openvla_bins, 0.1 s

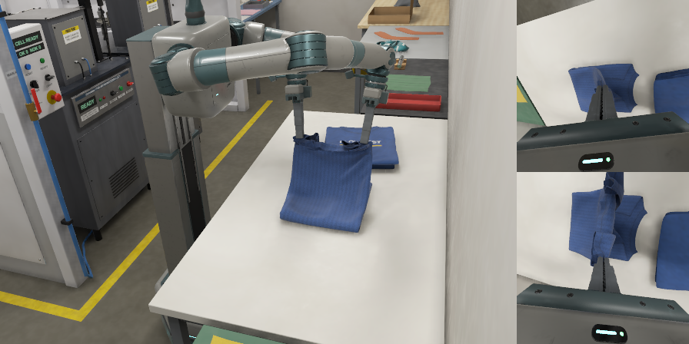R 340 -104 1493, -13 95 27, 34 -22 91, 2. L 139 -126 1562, 8 98 21, 33 -22 92, 2. Base. Camera 1687, -7 -87 -49

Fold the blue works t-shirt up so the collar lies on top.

131 134 139 126 128 129 1 131 134 139 125 128 129 0 128 128 128
